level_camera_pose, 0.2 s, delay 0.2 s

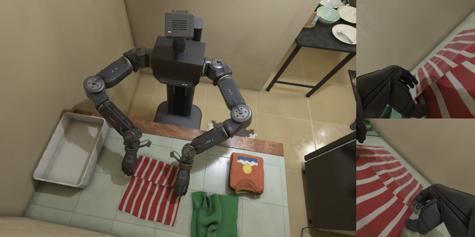R -201 1003 233, -2 99 -12, -19 -12 -97, 29, tips 13 18 104, 18 60 105, 3 61 105, -10 61 102, -23 63 92. L 22 1019 144, -9 93 -37, 22 38 90, 47, tips 13 -10 104, 17 -69 105, 3 -69 105, -11 -69 102, -24 -70 92. Base. Camera 1909, 2 89 46, 100 -2 0
R450751308498599488481488403029t500500500i500500500m500500500r500500500l500500500 L505755286491593463522538590047t500500500i500500500m500500500r500500500l500500500 B500500500

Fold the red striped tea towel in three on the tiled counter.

R450748307499600494481494402030t500499500m500500501l501500500 L504755280491593463522538590047m500499500
